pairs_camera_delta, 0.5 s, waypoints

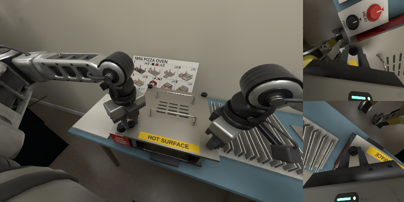R 195 129 313, -1 74 67, -86 34 -37, 25. L -75 82 368, 1 74 67, 76 -44 48, 27. Base. Head 20 42. Camera 1345, 0 -74 -67

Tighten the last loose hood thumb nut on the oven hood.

R: position x=+2 y=+2 z=-2 rotation rx=-0.6 ry=+48.2 rz=+43.3 grip=-25 | L: position x=+0 y=+1 z=+0 rotation rx=+0.2 ry=+47.7 rz=+43.8 grip=-27 | base forward=+0 left=+0 turn_left=+0.0 | head pan=-0.1 tilt=+0.0
